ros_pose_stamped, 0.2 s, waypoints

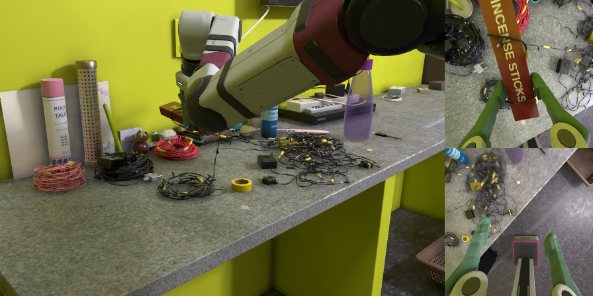R 620 -50 300, 22 12 -97, -31 -93 -18, 100. L 538 446 143, 36 0 -93, 57 -80 22, 43. Camera -392 372 355, 96 3 -29, 3 -100 0
right_pose: {position: {x: 0.6198, y: -0.0502, z: 0.2997}, orientation: {x: -0.978, y: 0.165, z: -0.100, w: 0.076}}
right_gripper: {position: 0.1000}
left_pose: {position: {x: 0.5377, y: 0.4456, z: 0.1432}, orientation: {x: 0.932, y: 0.314, z: 0.172, w: 0.058}}
left_gripper: {position: 0.0428}

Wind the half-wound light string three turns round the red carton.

right_pose: {position: {x: 0.6197, y: -0.0501, z: 0.2998}, orientation: {x: -0.978, y: 0.164, z: -0.100, w: 0.076}}
left_pose: {position: {x: 0.5427, y: 0.4454, z: 0.1311}, orientation: {x: 0.919, y: 0.361, z: 0.158, w: -0.002}}
left_gripper: {position: 0.0335}
